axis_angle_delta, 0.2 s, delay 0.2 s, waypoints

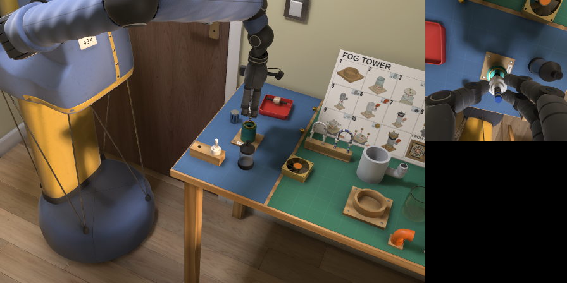R 716 103 140, -1 0 -100, 29 -96 0, 21, tips 0 -22 176, 15 21 178, -15 21 178. Base. Camera 1231 -1043 1059, -38 66 -65, 85 53 4

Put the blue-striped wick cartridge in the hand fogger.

position: 0.0 -0.2 -0.4; rotation: 0.52 -0.85 0.05 0.7; gripper: 0.6; thumb: 0.0 1.4 -0.5; index: 0.0 -1.0 -0.3; middle: 0.0 -1.1 -0.4
base: 0.0 0.0 0.0
